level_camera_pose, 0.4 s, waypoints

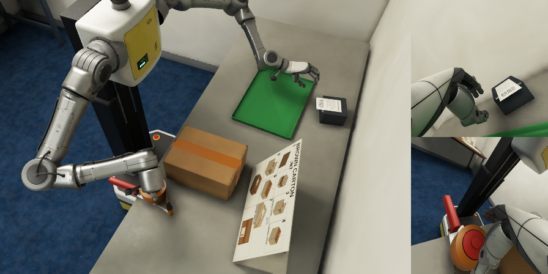R -234 1128 611, 0 100 0, -29 0 96, 104, tips 7 -24 126, 25 127 126, 6 127 127, -11 128 123. L 488 1084 1122, 58 81 -11, -80 59 14, 40, tips 14 -23 134, 25 -79 135, 7 -79 135, -11 -79 131. Base. Camera 1992, -1 80 60, 100 1 0
R442782403500600500471500596104t500500500i500500500m500500500r500500500 L622771530558581489420559514040t500500500i500500500m500500500r500500500 B500500500

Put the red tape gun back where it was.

R442796404500600500469500595104t500500499i500499500 L622771530558581489420559514039i500501500
